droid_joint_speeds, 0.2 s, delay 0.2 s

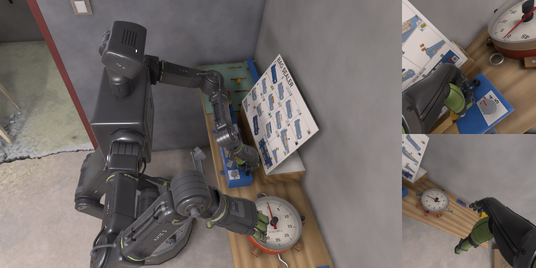R joints -9 98 62 95 97 -105 12, 343 -478 428, 0 0 -100, 100 0 0, 96, tips 15 -12 123, 21 106 124, 4 106 125, -13 107 122, -28 104 102. L joints 75 3 -90 90 38 -85 84, 483 -105 49, 0 0 -100, -100 9 0, 0, tips 18 -36 105, 19 -54 107, 6 -43 70, -10 -40 61, -21 -39 55. Torso joints 431. Base. Camera 233 -730 1095, 5 62 -79, 100 -5 3

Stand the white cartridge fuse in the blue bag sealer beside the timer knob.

[0.00, 0.00, 0.00, 0.00, 0.00, 0.00, 0.00, 0.00, 0.000, 0.000, 0.000, 0.000, 0.000, 0.000, 0.000, 0.000, 0.000, 0.000, 0.000, 0.000, 0.000, 0.000, 0.000, 0.02, 0.01, 0.02, 0.02, 0.02, -0.02, -0.01, 1.00, 0.000, 0.000, 0.000, 0.000, 0.000, 0.000, 0.000, 0.000, -0.005, 0.000, -0.005, -0.002, -0.002, -0.001, -0.006, 0.000, 0.000, 0.000, 0.00]
